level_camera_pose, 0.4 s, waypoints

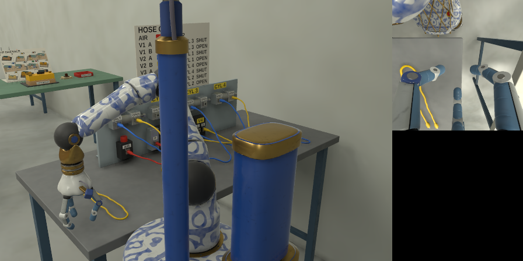R -340 579 888, 0 100 -1, -98 0 -19, 56, tips 0 -36 147, 31 18 146, -31 18 146. Base. Camera 647, 0 33 94, 100 0 0
R415645472500600499402500481056t500500500i500500500m500500500 B500500500

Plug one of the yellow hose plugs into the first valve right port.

R414645475500600499402500478044t500505500i493496500m507496500
